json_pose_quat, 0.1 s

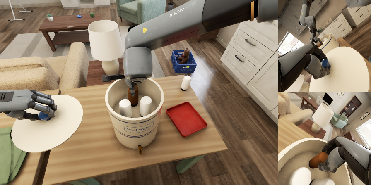R 505 58 272, 0 0 -100, 99 15 0, 39, tips 16 18 124, 26 73 124, 6 74 125, -14 42 57. L 344 335 290, 19 -25 -95, -34 89 -30, 25, tips 17 -26 123, 25 -68 125, 6 -68 124, -14 -62 121. Camera 128 6 678, 65 4 -76, 7 -100 0
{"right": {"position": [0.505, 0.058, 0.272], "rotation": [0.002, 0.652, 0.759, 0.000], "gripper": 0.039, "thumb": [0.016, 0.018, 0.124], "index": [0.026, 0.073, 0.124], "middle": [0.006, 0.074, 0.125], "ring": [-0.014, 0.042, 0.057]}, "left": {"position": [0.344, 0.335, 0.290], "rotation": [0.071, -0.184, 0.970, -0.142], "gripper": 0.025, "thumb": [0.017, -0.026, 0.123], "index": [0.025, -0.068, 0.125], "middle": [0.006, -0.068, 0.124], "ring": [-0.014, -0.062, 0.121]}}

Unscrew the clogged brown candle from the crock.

{"right": {"position": [0.506, 0.058, 0.272], "rotation": [0.002, 0.661, 0.750, -0.001], "gripper": 0.041, "thumb": [0.016, 0.017, 0.124], "index": [0.026, 0.074, 0.124], "middle": [0.006, 0.075, 0.125], "ring": [-0.013, 0.042, 0.056]}, "left": {"position": [0.344, 0.335, 0.293], "gripper": 0.010, "thumb": [0.021, -0.053, 0.115], "index": [0.023, -0.047, 0.118], "middle": [0.006, -0.055, 0.119]}}
